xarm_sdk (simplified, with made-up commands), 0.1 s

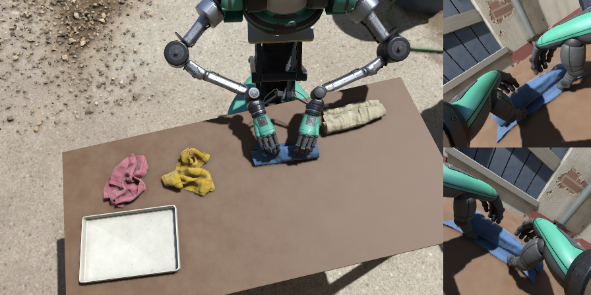R 545 -50 839, 47 28 -84, 84 16 53, 52, tips 15 13 124, 21 81 125, 4 79 125, -12 77 122, -28 81 110. L 548 40 836, 47 -25 -85, -84 17 -51, 55, tips 15 -12 124, 21 -83 125, 4 -80 125, -12 -82 122, -28 -83 109. Base. Camera 1152 -166 2154, -42 -7 -91, 0 100 -7
right.set_servo_cartesian([545.3, -50.5, 839.2, 147.9, -9.0, 106.7])
right.set_gripper_position(461)
right.move_thumb(14.6, 13.1, 124.0)
right.move_index(20.9, 80.9, 125.3)
right.move_middle(4.3, 79.5, 125.5)
right.move_ring(-12.4, 77.3, 121.6)
right.move_little(-28.2, 80.9, 109.9)
left.set_servo_cartesian([548.3, 40.1, 836.3, -149.0, -7.5, -105.9])
left.set_gripper_position(486)
left.move_thumb(15.0, -11.6, 124.4)
left.move_index(20.9, -82.7, 125.0)
left.move_middle(3.9, -80.2, 125.0)
left.move_ring(-12.4, -81.9, 121.6)
left.move_little(-27.8, -83.0, 109.4)
base.move(0.0, 0.0, 0.0)

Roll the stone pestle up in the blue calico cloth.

right.set_servo_cartesian([546.6, -51.1, 837.5, 156.8, -11.3, 105.1])
right.set_gripper_position(480)
right.move_thumb(14.7, 11.7, 123.9)
right.move_index(20.9, 81.6, 125.2)
right.move_middle(4.5, 81.4, 125.6)
right.move_ring(-12.4, 81.9, 121.8)
right.move_little(-27.8, 83.0, 109.6)
left.set_servo_cartesian([550.4, 40.6, 835.0, -157.7, -9.8, -104.6])
left.set_gripper_position(516)
left.move_thumb(14.9, -10.6, 124.5)
left.move_index(20.8, -83.8, 124.9)
left.move_middle(3.9, -83.5, 125.0)
left.move_ring(-12.4, -83.0, 121.5)
left.move_little(-27.6, -84.0, 109.2)
